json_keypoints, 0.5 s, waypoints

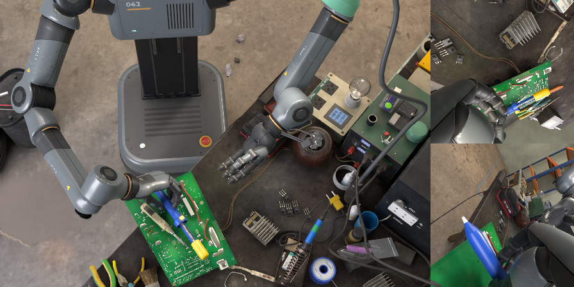R 562 -21 84, 34 33 -88, -57 81 8, 16, tips 18 30 124, 25 63 125, 6 62 124, -13 56 121. L 538 150 196, 58 -81 11, 2 14 99, 53, tips 17 -12 123, 27 -81 124, 6 -81 124, -16 -81 121. Camera 1071 32 1545, -41 5 -91, 8 100 2
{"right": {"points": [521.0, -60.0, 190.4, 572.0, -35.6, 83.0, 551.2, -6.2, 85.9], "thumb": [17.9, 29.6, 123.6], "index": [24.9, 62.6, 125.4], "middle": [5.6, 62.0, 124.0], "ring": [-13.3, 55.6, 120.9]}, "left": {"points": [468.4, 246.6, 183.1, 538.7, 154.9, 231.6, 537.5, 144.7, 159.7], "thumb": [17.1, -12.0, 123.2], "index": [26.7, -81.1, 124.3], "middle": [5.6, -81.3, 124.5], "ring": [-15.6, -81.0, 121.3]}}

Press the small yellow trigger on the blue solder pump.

{"right": {"points": [524.7, -57.8, 178.5, 565.9, -25.3, 70.1, 552.7, -9.1, 72.0], "thumb": [18.9, 44.6, 119.6], "index": [23.9, 53.6, 122.4], "middle": [5.6, 57.0, 122.0], "ring": [-13.4, 54.3, 120.3]}, "left": {"points": [468.5, 246.8, 183.0, 538.8, 155.1, 231.5, 537.7, 144.9, 159.7], "thumb": [17.2, -12.1, 123.3], "index": [26.7, -81.4, 124.3], "middle": [5.6, -81.2, 124.4], "ring": [-15.7, -80.8, 121.3]}}
